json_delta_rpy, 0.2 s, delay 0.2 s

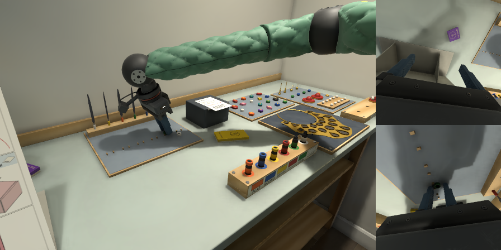R 844 -121 27, 0 -34 -94, 100 0 0, 25. L 818 333 237, 0 0 -100, 0 -100 0, 110. Base. Camera 297 182 349, 73 -52 -45, -58 -81 -1

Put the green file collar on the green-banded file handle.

{"right": {"position": {"x": 0.1, "y": 0.3, "z": -0.2}, "grip": 0.09}}
